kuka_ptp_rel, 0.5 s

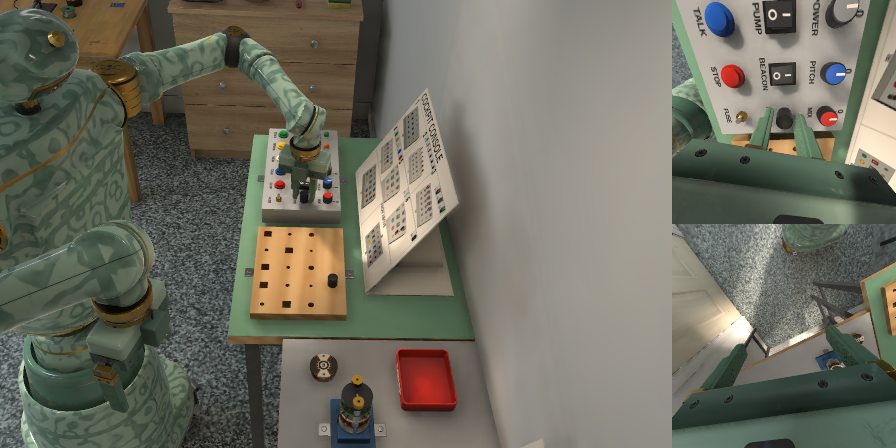R joints 147 59 -120 111 -103 116 -172, 424 -308 259, 0 0 -100, 0 100 0, 110. L joints 97 67 -98 109 116 -98 -17, 453 350 45, 0 1 -100, 100 1 0, 29. Torso joints 298. Base. Camera 763 -707 969, -15 72 -68, 96 26 5

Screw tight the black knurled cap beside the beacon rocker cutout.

R: PTP_REL {A1 0.51, A2 -0.07, A3 0.06, A4 -0.16, A5 0.05, A6 0.49, A7 -0.32}
L: PTP_REL {A1 5.66, A2 -0.28, A3 -6.39, A4 0.01, A5 0.87, A6 2.62, A7 41.07}
SET_torso({t1 -2.9})
